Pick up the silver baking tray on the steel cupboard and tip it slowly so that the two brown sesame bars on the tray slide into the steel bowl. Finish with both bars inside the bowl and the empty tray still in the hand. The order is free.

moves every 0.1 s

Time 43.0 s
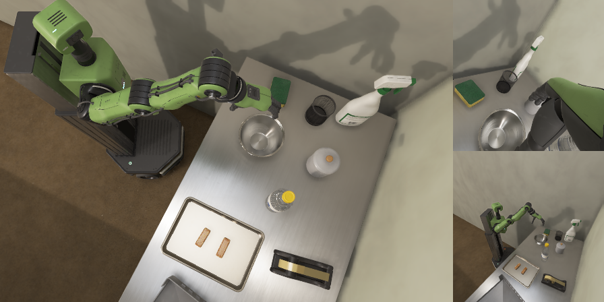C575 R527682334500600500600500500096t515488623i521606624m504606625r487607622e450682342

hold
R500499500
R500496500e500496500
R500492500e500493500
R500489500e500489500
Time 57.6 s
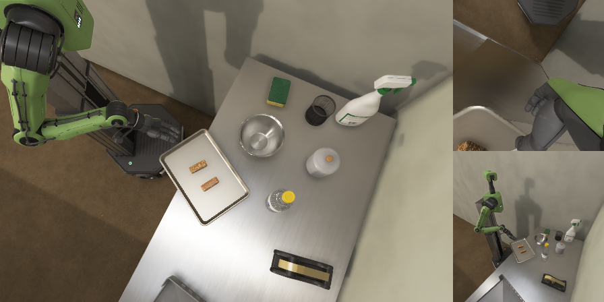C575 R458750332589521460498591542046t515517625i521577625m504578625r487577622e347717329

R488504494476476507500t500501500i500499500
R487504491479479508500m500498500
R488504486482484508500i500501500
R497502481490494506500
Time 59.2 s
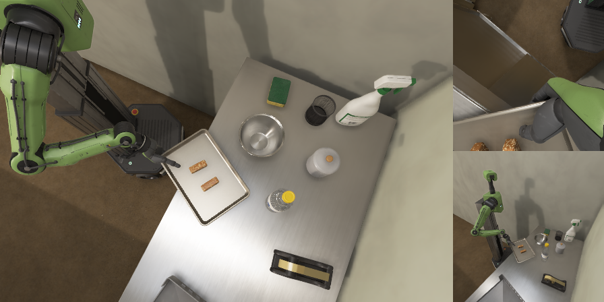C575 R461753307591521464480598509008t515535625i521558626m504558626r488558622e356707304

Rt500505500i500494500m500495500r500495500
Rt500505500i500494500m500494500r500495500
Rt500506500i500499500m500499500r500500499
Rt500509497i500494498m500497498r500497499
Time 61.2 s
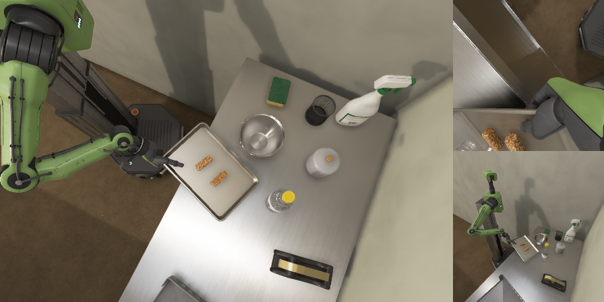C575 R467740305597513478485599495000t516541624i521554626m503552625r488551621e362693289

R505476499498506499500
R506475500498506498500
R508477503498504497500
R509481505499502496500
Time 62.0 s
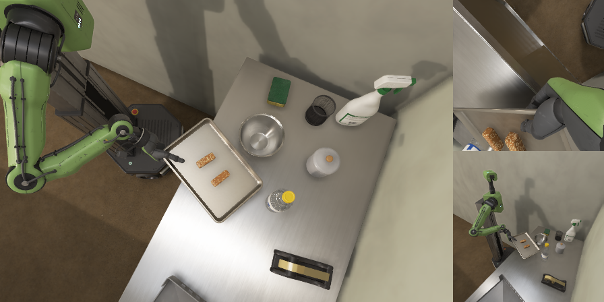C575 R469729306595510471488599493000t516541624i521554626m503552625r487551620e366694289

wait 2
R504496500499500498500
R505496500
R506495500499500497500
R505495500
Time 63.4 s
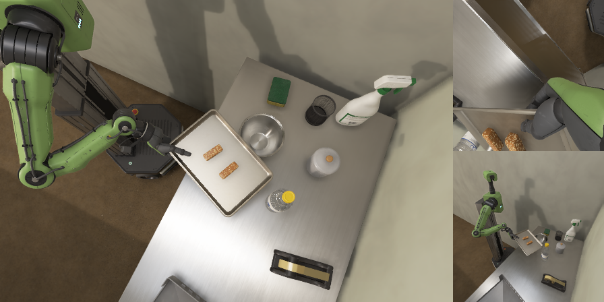C575 R476722311597500474498600494000t516541624i520554626m503552625r488552621e369703295

R530490521499491489500e509531535
R531492524500492489500e512534542
R531497526502494489500t504540475i498470483r500498499e515535550
R531501527504496490500e518532554
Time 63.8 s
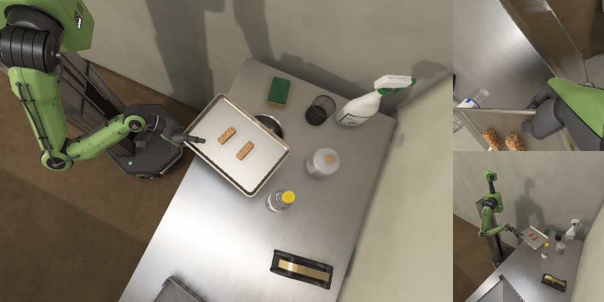C575 R489720322598488485512599496000t516541624i521554626m503553625r488552621e373719313

R531503527505498491500
R531503527506499492500
R531501526506499492500
R531499525506499492500
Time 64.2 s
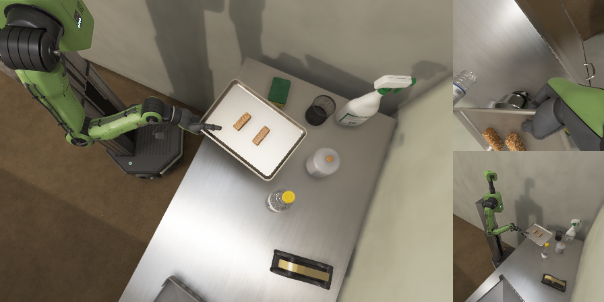C575 R503721334597479486522597505000t516541624i521554626m503553625r488552621e383729335

R530498525506499492500
R530498524507499492500
R528498523507499492500
R525499521507499492500
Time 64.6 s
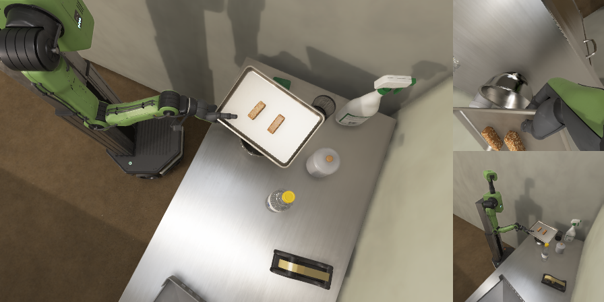C575 R516720344594471485531594516000t516541624i521554626m503552625r488551621e394731349

R522499520507500493500
R519498519507500494500
R517498517507500493500
R517499516506500493500
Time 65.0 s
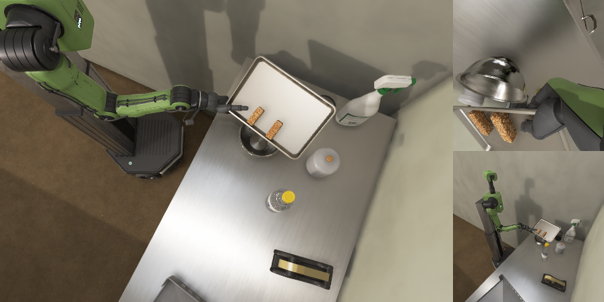C575 R525720351592465481539588526000t516541624i521554626m503552625r488551621e401731358

R515500515506500493500
R513500514507500493500
R510500511507500494500
R508499509506501493500
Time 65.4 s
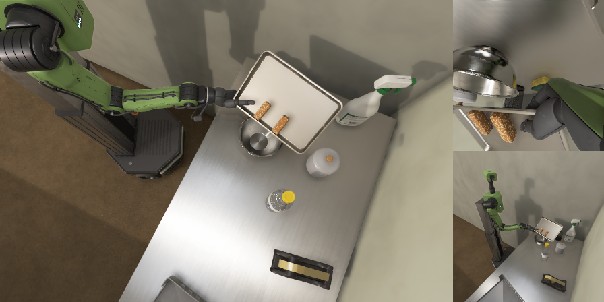C575 R531720357588459477547582534000t516541624i521554626m503552625r488551621e406730363

R506499506506501493500t503540475m502488494r500499500
R504498504506501493500
R503496503506501493500
R502496502506501493500i498470482m504487492
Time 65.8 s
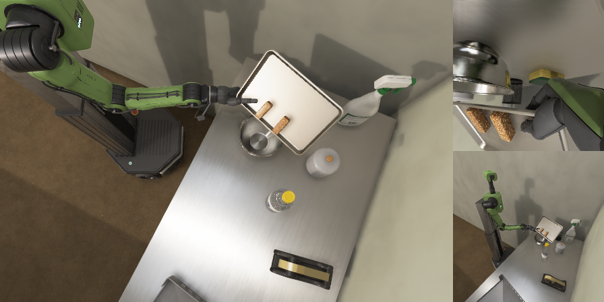C575 R533720358584454472554573541000t516541624i521554626m501552625r488551621e407729364

R501496501505501492500
R500497500505501492500
R500497500505500492500t502540475i498470483m502488493
R500498500505500493500
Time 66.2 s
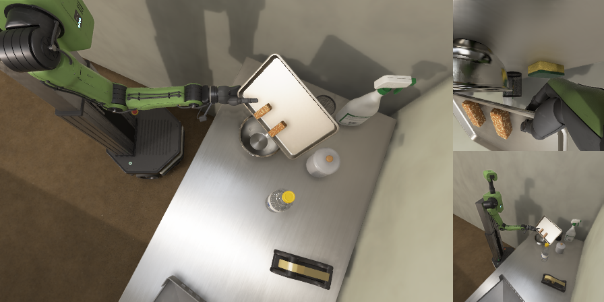C575 R533719358579449466561564546000t516541624i521554625m502552625r488552621e407729365

R499498500505500493500
R499498500504500494500m504486492
R499498500502500496500
hold
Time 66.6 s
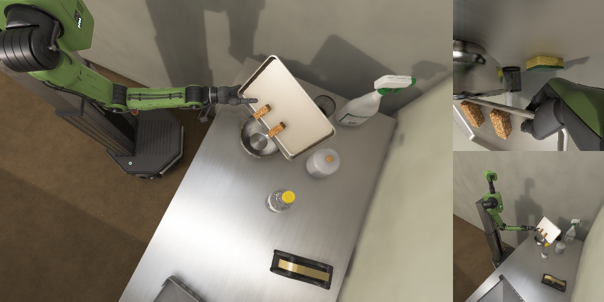C575 R533718358575445463566556550000t515541624i521554625m503552625r488552621e408729365

Rm501489494r500498499
hold
hold
Rm503487493
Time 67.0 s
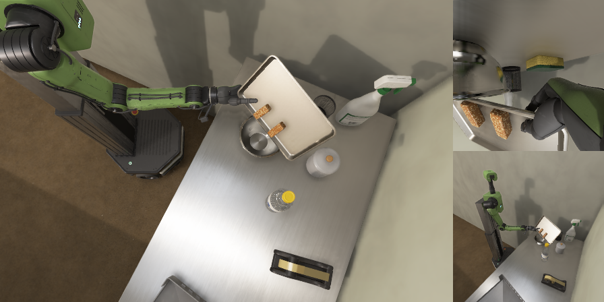C575 R533718358575445463566556550000t515541624i521554625m502552625r487552621e408729365

R499499501
R498500501m501488494r500498500
R496501501500500500500m498492496
Rm499491495
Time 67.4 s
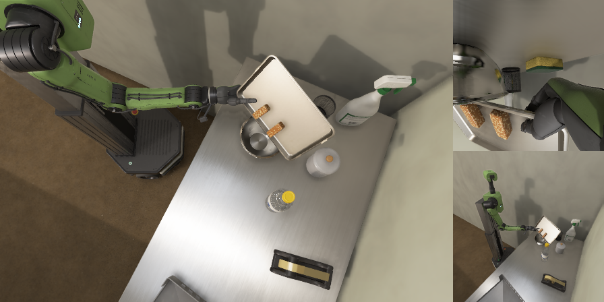C575 R532719358575446463565557550000t515541624i521554625m504553625r487552622e407729365

R499499500500500499500m502488493r501497499
hold
Rm500489494r501496499
Rm498491496
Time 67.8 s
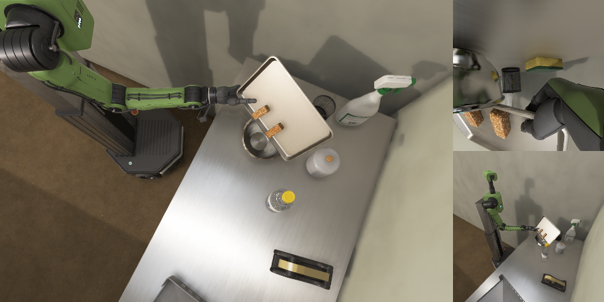C575 R532719358575446463566556550000t515541624i521554625m506553625r487551622e407729365

R499497500
R499495500m500489494r500496498
R500494501
R500493501
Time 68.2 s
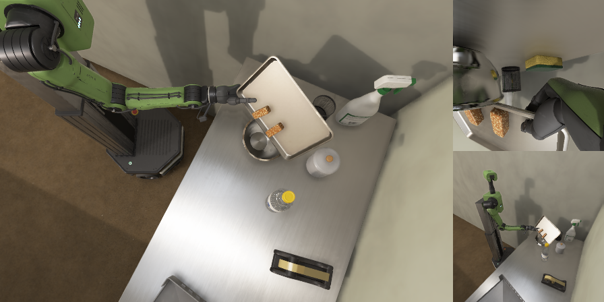C575 R532718358575446462566556550000t515541624i521554626m504553625r487551622e407729365

R500492500
R500493500
R500493500
R500494500
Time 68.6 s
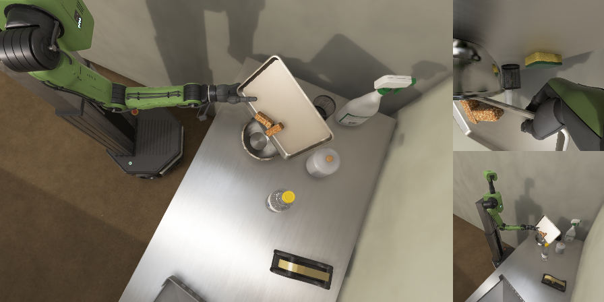C575 R532715358575446462566556551000t515541624i521554626m504553625r487551622e407729365

hold
hold
hold
hold
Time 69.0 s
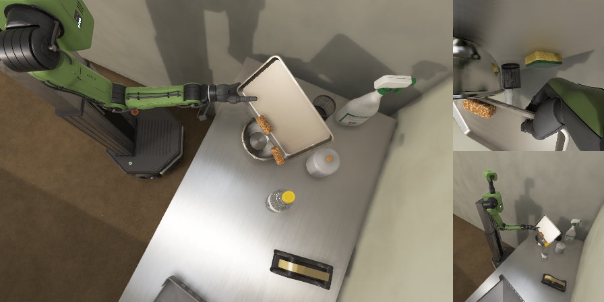C575 R532715358575446462566556551000t515541624i521554626m504553625r487551622e407729365

hold
hold
hold
hold
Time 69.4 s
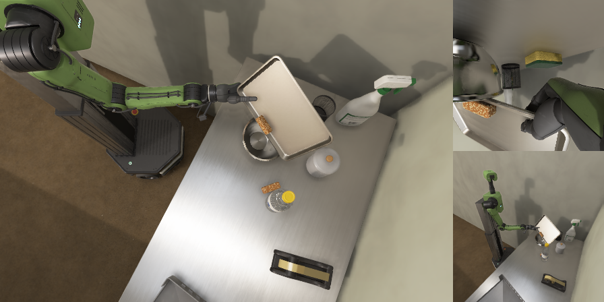C575 R532715358575446462566556551000t515541624i521554626m504553625r487551622e407729365

hold
hold
Rr501496498
hold
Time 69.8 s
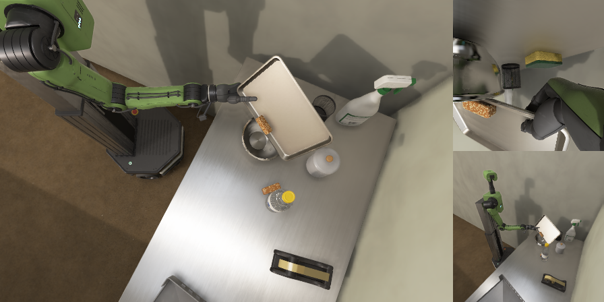C575 R532715358575446462566556551000t515541624i521554626m504553625r487550622e407729365

hold
hold
hold
hold
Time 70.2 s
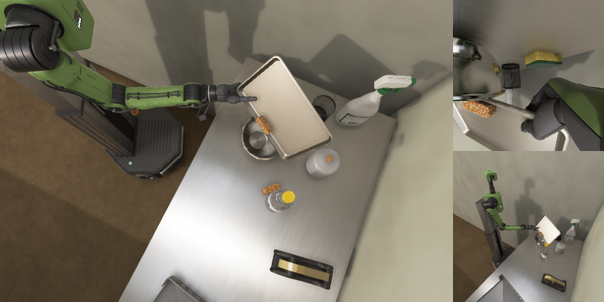C575 R532715358575446462566556551000t515541624i521554626m504553625r487550622e407729365

hold
hold
hold
hold
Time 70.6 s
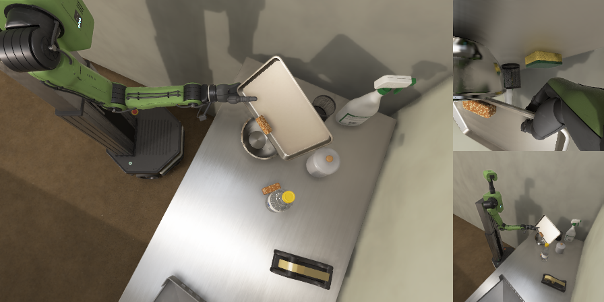C575 R532715358575446462566556551000t515541624i521554626m504553625r487550622e407729365

hold
hold
hold
hold
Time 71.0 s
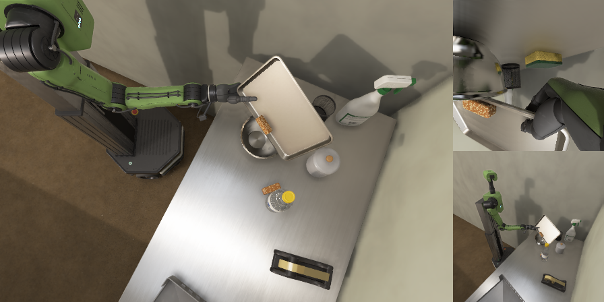C575 R532715358575446462566556551000t515541624i521554626m504553625r487550622e407729365

hold
Rt502539476r502495498
hold
hold
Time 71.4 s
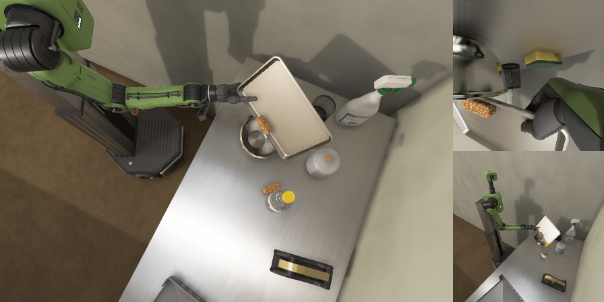C575 R532715358575446462566556551000t515541624i521554626m504553625r488550622e407729365

hold
hold
hold
hold
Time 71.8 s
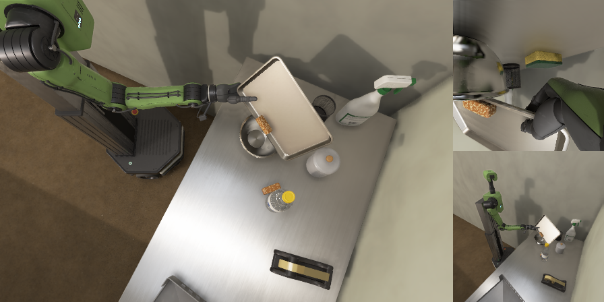C575 R532715358575446462566556551000t515541624i521554626m504552625r488550622e407729365

hold
hold
hold
hold
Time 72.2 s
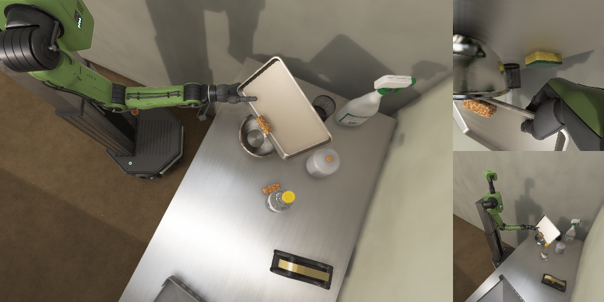C575 R532715358575446462566556551000t515541624i521554626m504552625r488550622e407729365

hold
hold
hold
hold
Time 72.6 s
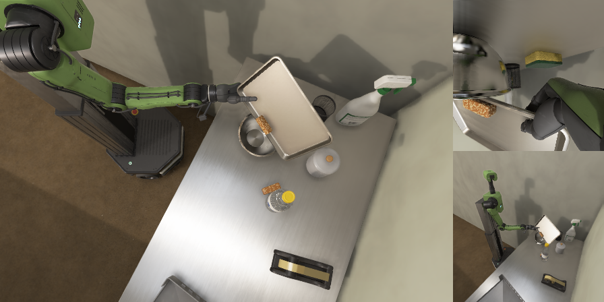C575 R532715358575446462566556551000t515541624i521554626m504552625r488550622e407729365

hold
hold
hold
hold
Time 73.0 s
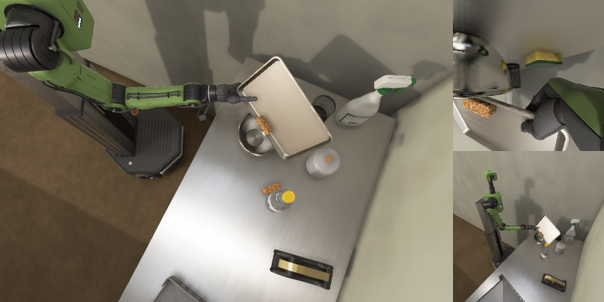C575 R532715358575446462566556551000t515541624i521554626m504552625r488550622e407729365

hold
R500499501497500502500
R501499502494500505500
R502500503493499507500
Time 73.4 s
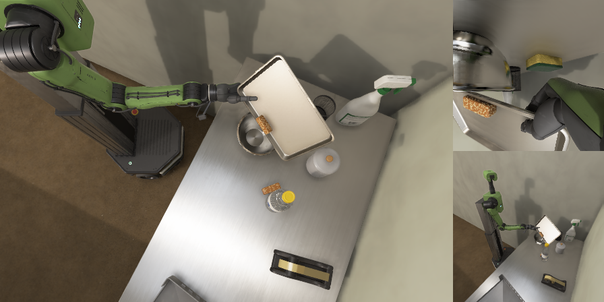C575 R532715358578449465562562548000t515541624i521554626m504552625r488550622e407729365

R502500503492499507500
R502500503492499507500
R501500502492499507500
R500501502491499506500
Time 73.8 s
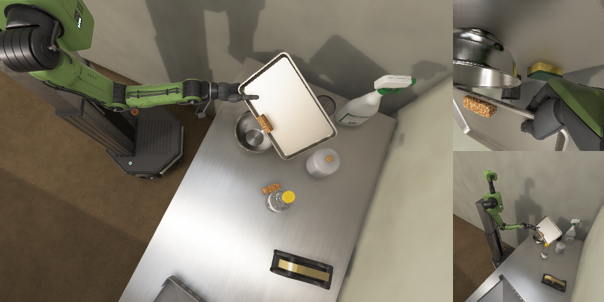C575 R533716360585455472553574541000t515541624i521554626m504552625r488550622e408729366

R500501502490498505500
R500500502490498505500
R499500502490498504500
R496498498490498503500
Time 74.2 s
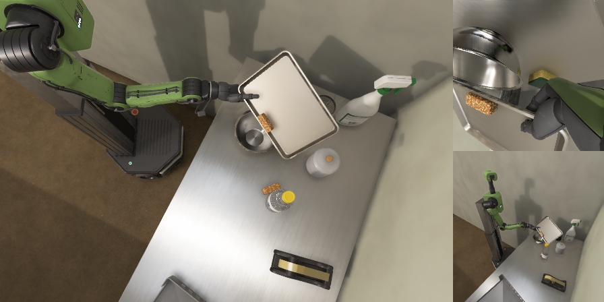C575 R534717361589459480546583533000t515541624i521554626m504552625r488549622e409729366

R493497493490499502500
R489497487490500502500
R485499482492500502500
R482499479493501501500t503539477i498469482m501491495r500496498
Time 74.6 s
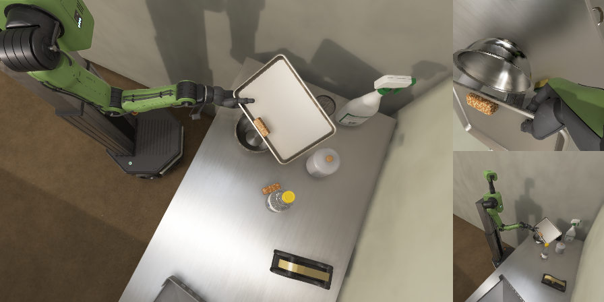C575 R528717355591462486540589521000t516541624i521554626m504552625r488549622e405730361

R480500479493501500500
R478499480493501500500
R477500481493501501500
R478500483493500501500
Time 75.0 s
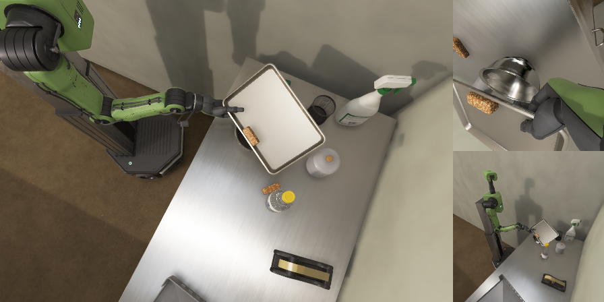C575 R519718347592463489538592512000t516541624i521554626m505552625r487548621e397731353

R478501485493500502500
R481501487494500502500
R485502489495500501500
R489501491497500500500
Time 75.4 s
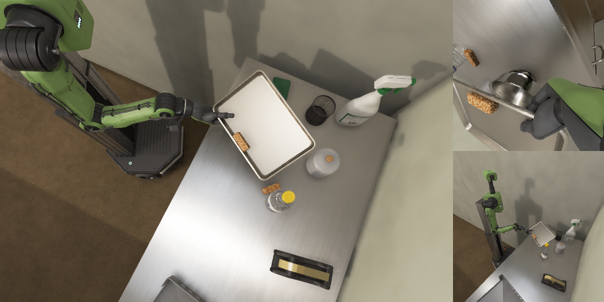C575 R511719343594467493534594505000t516541624i521554626m505552625r487548621e389731346

R493500494498500500500
R497499497
hold
hold
hold
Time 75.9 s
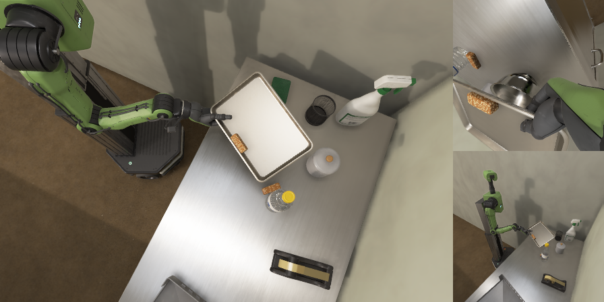C575 R510719342594467493533594504000t516541624i521554626m505552625r487548621e387731344

hold
R500498498
R500498497
R500498498499500499500
hold
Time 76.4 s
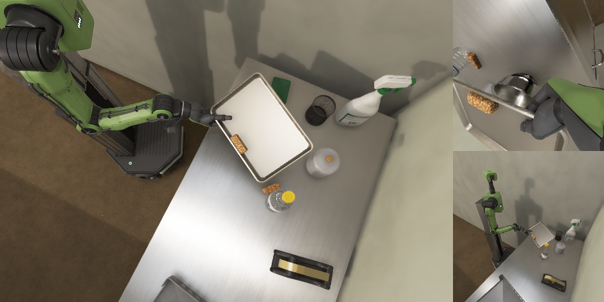C575 R510719341594468493533594504000t516541624i521554626m505552625r487548621e387731344

hold
R497498495497500499500
R492498491495499500500
R486499488493499501500
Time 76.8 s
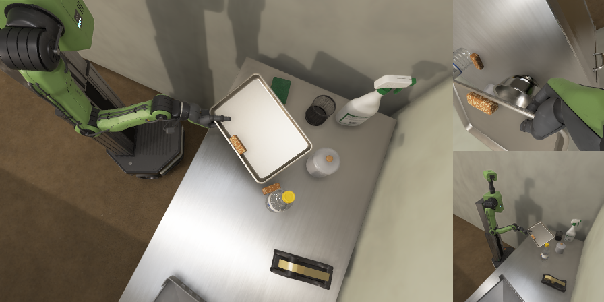C575 R508719340595468494532595501000t516541624i521554626m505552625r487548621e386731341

R481499485492499502500
R477501482492499503500
R474502480493500505500
R472501479494500506500t501539477m499492496
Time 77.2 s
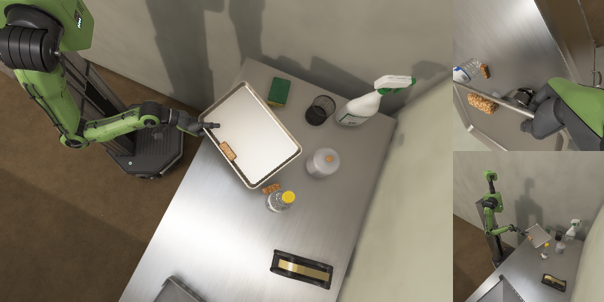C575 R500721334596473499526596492000t516541624i521554626m505552625r487548621e377727328

R472499479494500506500
R472496480493500507500
R472494482494500507500
R473495484496501508500i497468481
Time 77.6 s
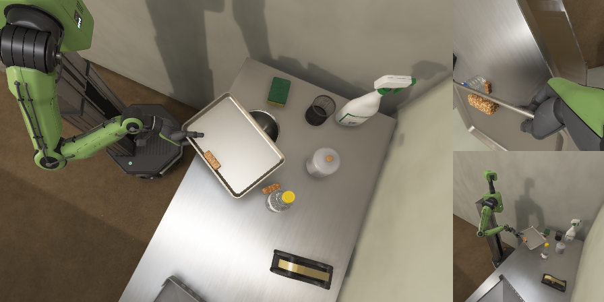C575 R484721325599488502512598484000t516541624i521554626m503552625r487548621e367713307

R475499484498504508500
R479504485501507507500e498470473
R483508485504509506500e496476487
R487511485503509505500
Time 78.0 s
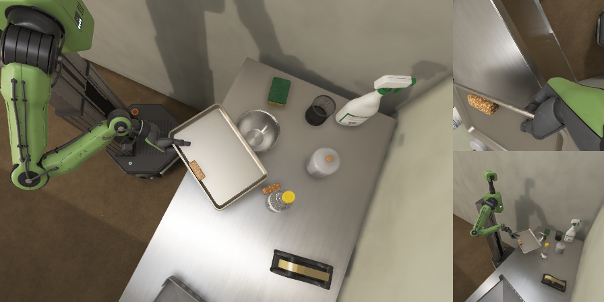C575 R474723319600500495499599485000t516541624i521554626m503552625r487548621e365698292

R488515485502508504500e498490493
R492516488500502503500e494489498
R497518491497496502500
R498521494497493501500e495495497
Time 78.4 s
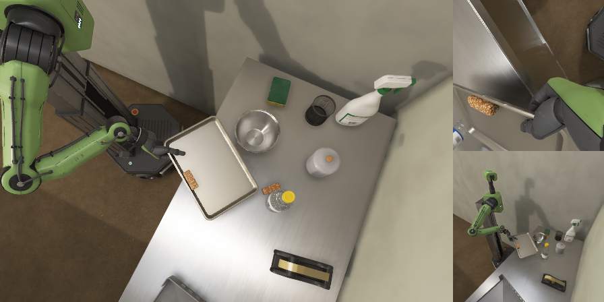C575 R469732312599509490489599487000t516541624i521554626m503552625r487548621e364692287

R498521496499493500500e492495503
R497520498500492499500
R495520498499492499500e494498500
R494518497499493500500e500494493
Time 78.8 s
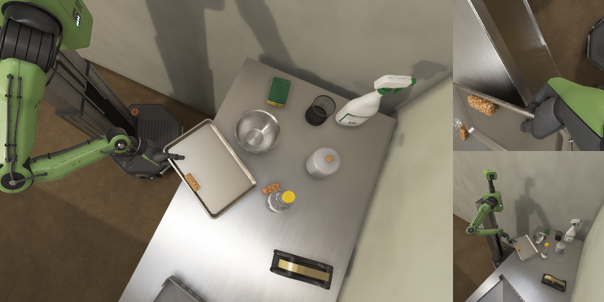C575 R467741311599511502489598485000t516541624i521554626m503552625r487548621e360689288

R494518495499493500500
R494515494499494500500e498494496
R491514495499495501500e502492491
R491513496499495502500e503491491
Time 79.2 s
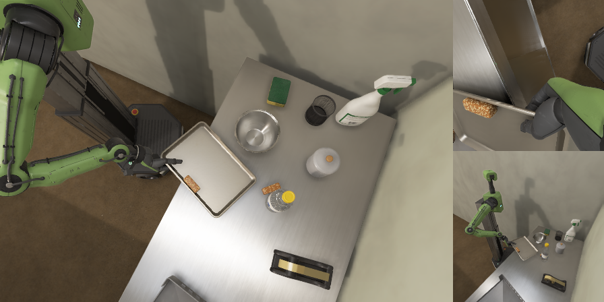C575 R464749309599513511488598483000t516541624i522554626m503552625r487549622e360686286

R492510496499494501500
R493508496499494501500
R494504496500495502500
R496502498
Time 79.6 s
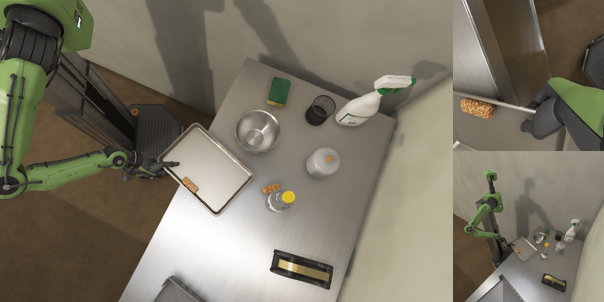C575 R461752307597516519488598482000t516541624i522554626m503552625r487550622e361681283

hold
hold
hold
hold
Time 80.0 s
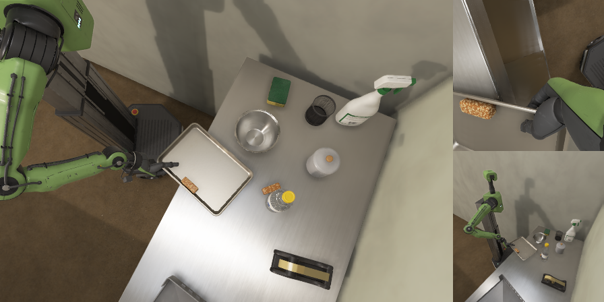C575 R460753307597516519487598482000t516541624i522554626m503552625r487550622e361681283

Rt500539476m502491495
R500499501
hold
Rt500539477m500492496r502494498
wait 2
